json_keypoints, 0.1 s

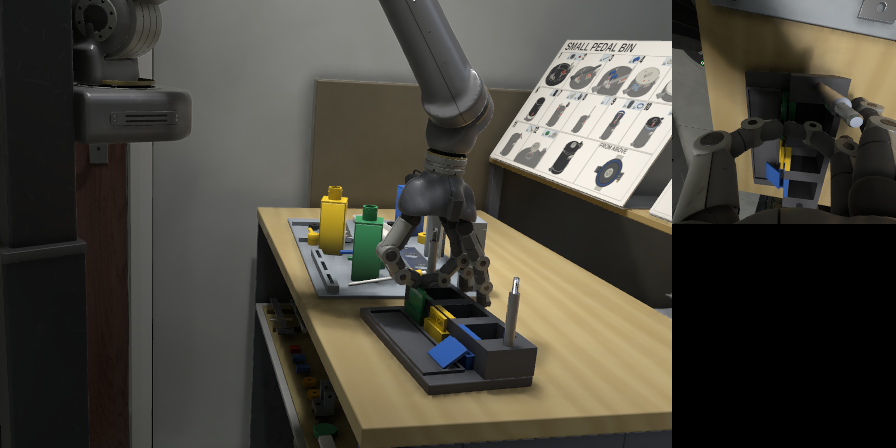R 334 -459 892, -6 8 -99, 91 -40 -9, 0, tips 0 -13 158, 30 95 176, 0 8 160, -30 95 176. Base. Camera -450 -1146 1234, 64 73 -24, 76 -65 6
{"arm": {"points": [340.8, -468.8, 1011.1, 324.7, -454.7, 892.6, 342.9, -462.8, 890.8], "thumb": [0.0, -13.0, 157.9], "index": [30.3, 94.9, 176.0], "middle": [0.0, 8.1, 160.2], "ring": [-30.3, 94.7, 176.1]}, "base": [0.0, 0.0, 0.000]}

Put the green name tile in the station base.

{"arm": {"points": [344.8, -461.1, 1004.1, 326.4, -452.6, 885.4, 344.5, -460.8, 883.7], "thumb": [0.0, -7.8, 154.9], "index": [30.3, 94.8, 176.0], "middle": [0.0, -0.5, 155.4], "ring": [-30.3, 94.6, 176.1]}}
